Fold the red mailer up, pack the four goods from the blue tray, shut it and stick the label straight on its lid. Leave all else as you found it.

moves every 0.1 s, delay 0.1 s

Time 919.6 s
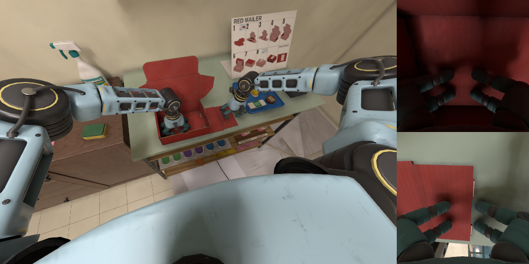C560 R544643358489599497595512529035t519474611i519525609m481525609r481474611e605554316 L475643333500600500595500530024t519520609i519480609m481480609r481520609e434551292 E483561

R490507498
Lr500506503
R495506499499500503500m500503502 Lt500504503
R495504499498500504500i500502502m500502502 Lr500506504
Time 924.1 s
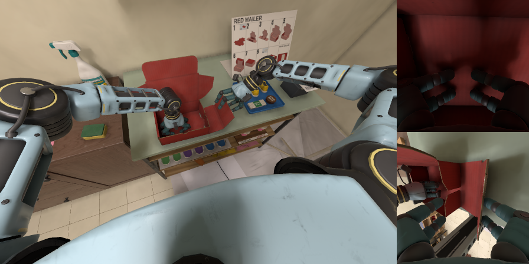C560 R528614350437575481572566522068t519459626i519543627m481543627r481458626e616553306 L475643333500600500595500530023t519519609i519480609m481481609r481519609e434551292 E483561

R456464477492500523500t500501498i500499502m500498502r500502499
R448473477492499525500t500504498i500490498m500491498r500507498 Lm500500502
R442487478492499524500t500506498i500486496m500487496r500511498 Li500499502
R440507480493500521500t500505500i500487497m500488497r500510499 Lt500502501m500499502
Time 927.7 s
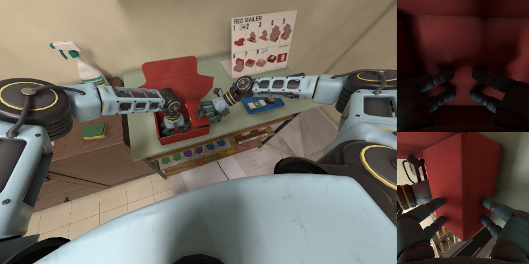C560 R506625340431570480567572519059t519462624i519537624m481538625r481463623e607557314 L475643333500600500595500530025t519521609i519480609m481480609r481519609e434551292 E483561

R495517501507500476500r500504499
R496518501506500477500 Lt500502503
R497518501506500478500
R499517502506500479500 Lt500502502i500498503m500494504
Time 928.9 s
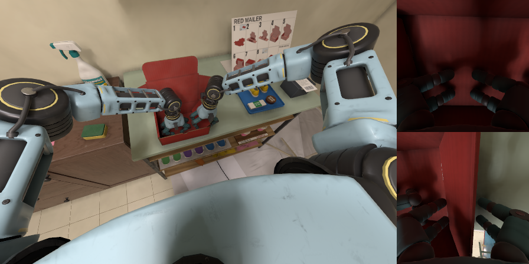C560 R507638340489599497595511528050t519466622i519532623m481532625r481468621e581545328 L476644333500600501595500530024t519520609i519480609m481480609r481520609e434551292 E483561

R503506503r500501499
R506501503t500501499i500498499m500499499r500502499
R508498504t500502499i500498499m500498499r500504498 Lt500501501m500495504
R509496504t500503499i500497499m500496499r500506498 Li500499503
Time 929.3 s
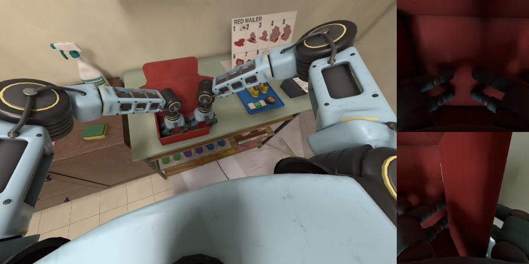C560 R508639340500600500596500528048t519466621i519531622m481532624r481467621e578545329 L476644333500600501595500530024t519520609i519480609m481480609r481520609e434551292 E483561

R509496504i500496498m500495498r500508497
R508497503t500504498i500495498m500495498
R507499503
R505500503t500503498r500506498 Lt500500501i500498503
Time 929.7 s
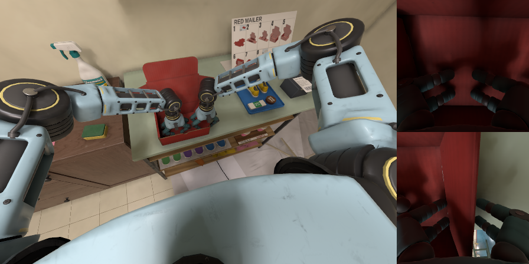C560 R510638341500600500596500528042t519468620i519527620m481527622r481469619e580544328 L476644333500600501595500530024t519521609i519480609m481480609r481521609e434551292 E483561

Rt500503498i500499498m500499498r500506497
Rr500507497 Lr500504503
Rt500503498i500500498m500499498
Ri500499498m500500498r500507497
Rt500503498m500500498
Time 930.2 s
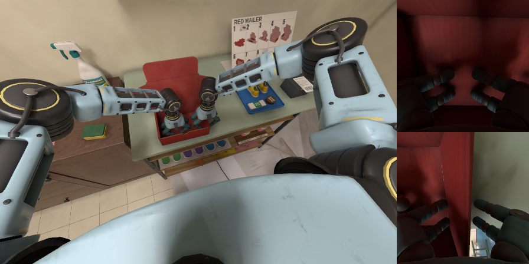C560 R510637341500600500596500528039t519470618i519525618m481525619r481470618e580544328 L476644333500600501595500530024t519521609i519480609m481480609r481521609e435551292 E483561

Rt500503498i500499498m500499497r500507496 Lt500499501
Rt500503498i500499498r500507496
Rt500504498i500499498m500499498r500508496
Rt500504498i500499498m500499498r500508496
Rt500504498i500499498m500499498r500508496
Rt500504497i500499498m500499498r500508495 Li500498502r500503502
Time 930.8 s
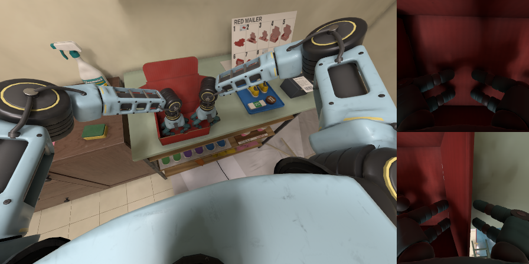C560 R510637341500600500596500528035t519471616i519523615m481524616r481472616e580544328 L476644333500600501595500530024t519520609i519480609m481480609r481521609e435551292 E483561

Ri500499498m500499498
Rt500504497i500499498m500499498
Ri500498498m500499498r500508495
Rt500506496i500496496m500496495r500509494
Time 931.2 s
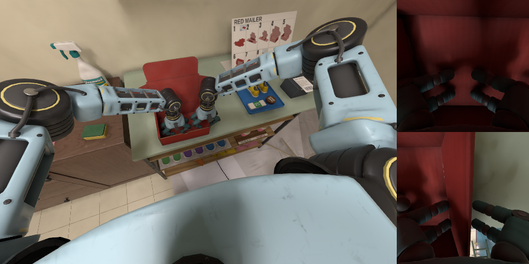C560 R510637341500600500596500528032t519473614i519522612m481522613r481474614e580544328 L476644333500600500595500530024t519520609i519480609m481480609r481520609e435551292 E483561

Rt500507494i500495494m500495493r500510492
Rm500496495r500509493
Rm500498497r500508494
Rt500508497i500495497m500495497r500512494
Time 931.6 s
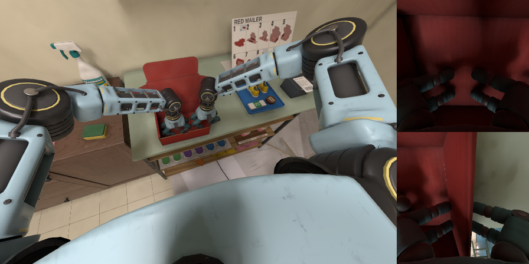C560 R510637341500600500596500528023t519477610i519517607m481518608r481477610e580544328 L476644333500600500595500530024t519520609i519480609m481480609r481520609e435551292 E483561

Rt500508497m500495497r500512494
Ri500495498m500495497r500512494 Lt500500501
Rt500507497i500494496m500495496r500511495
Rm500494496 Lt500501500r500502503
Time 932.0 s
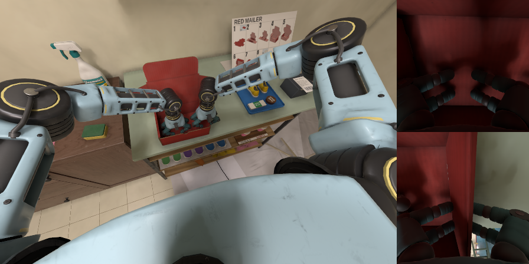C560 R510638341500600500596500528017t519480609i519514606m481515606r481481609e580544328 L476644333500600500595500530024t519520609i519480609m481480609r481520609e435551292 E483561

Rt500506498i500494495m500494495
Ri500493494m500494495r500510495
hold
Ri500493494m500493494r500511495 Lt500500501
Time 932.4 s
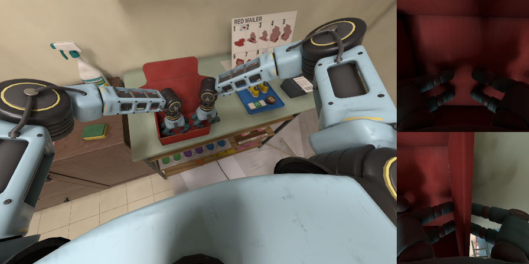C560 R510638341500600500596500528014t519482609i519512604m481513604r481482610e580544328 L476644333500600500595500530024t519520609i519480609m481480609r481520609e435551292 E483561

Rt500506497i500493493m500493493
Ri500492492m500493493r500511494
Rm500493493r500511494
Ri500492492m500492492r500511494
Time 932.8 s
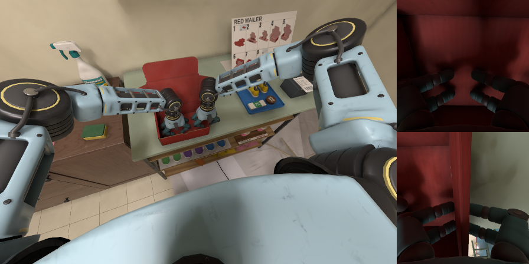C560 R510638341500600500596500528012t519483609i519511603m481511603r481483610e580544328 L476644333500600500595500530024t519520609i519480609m481479609r481520609e435551292 E483561

Ri500492492m500492492r500511494 Lt500501501
Ri500491490m500492491r500512493
Rt500506498m500492491 Li500499503
Ri500491490m500492491r500512493 Lm500496505
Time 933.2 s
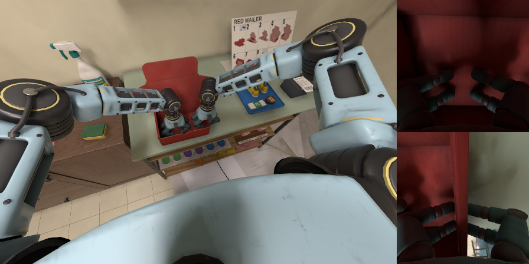C560 R510638341500600500596500528010t519483609i519510602m481510602r481484610e580544328 L476644333500600500595500530024t519520609i519479609m481479609r481520609e434551292 E483561

Ri500491490m500492491r500512493
Ri500491489m500492490
Rr500511494
Rm500492490 Lm500496504
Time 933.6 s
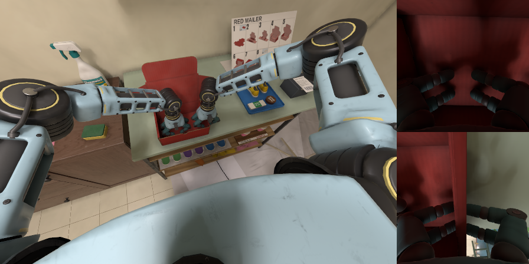C560 R510638341500600500596500528009t519484610i519509602m481510602r481485610e580544328 L476644333500600500595500530024t519520609i519480609m481480609r481520609e434551292 E483561

Ri500491488m500492489
Rr500510494
Rm500491489 Lt500502501
Rr500510495
Ri500491487m500491488
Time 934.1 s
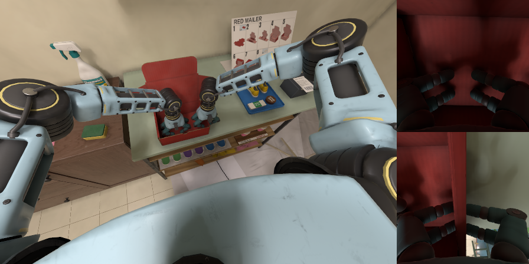C560 R510638341499600500596501528008t519484610i519509602m481509602r481485610e580544328 L476644333500600500595500530024t519520609i519480609m481480609r481520609e434551292 E483561

Lm500497504
hold
hold
R501502503500499498500t500504498i500492489m500492489r500509495 L500509501
R501506503500499497500t500503498i500494491m500494491r500507495 L500505501i500499502
